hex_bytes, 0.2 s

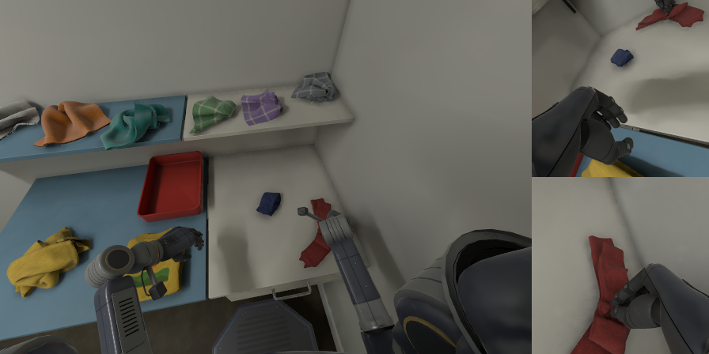R 220 704 296, -4 100 -6, 55 7 83, 0, tips 15 41 125, 22 53 126, 4 50 124, -12 47 122, -28 49 109. L -228 639 202, 6 100 7, -64 9 -76, 23, tips 15 -28 124, 21 -66 125, 4 -66 125, -12 -66 121, -28 -68 109. Base. Head -10 52. Camera 1490, 0 79 61, 100 0 0

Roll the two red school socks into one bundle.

80686A804800800800ECF7D46218BD8129588637FB8DA8317FA8AB80C8008B57FF800800800800800800C0E800800800800800800800800800800800800800800800800800800800800
